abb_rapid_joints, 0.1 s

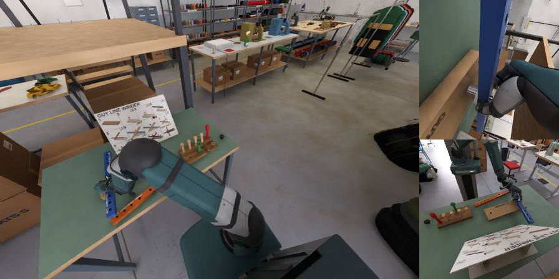R joints -45 48 102 -33 -68, 560 470 66, 83 4 -56, -5 100 0, 22, tips 15 21 124, 15 69 126, 6 45 63. Torso joints 651. Base. Head -25 47. Camera 12 139 753, 62 -29 -73, -43 -90 0
MoveAbsJ [-45.4,48.2,101.6,-33.3,-68.0], vmax, fine, tool0;
g_MoveTo 21.7;
Set_thumb [14.7,20.7,124.3];
Set_index [15.0,69.5,125.6];
Set_middle [6.4,45.4,62.6];
Set_torso [651.4];
Set_base [0.0,0.0,0.0];
Set_head [-25.5,46.7];

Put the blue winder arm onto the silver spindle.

g_MoveTo 33.7;
Set_thumb [14.7,13.1,124.3];
Set_index [15.0,79.1,125.6];
Set_middle [6.4,44.3,68.1];
Set_head [-25.4,46.7];
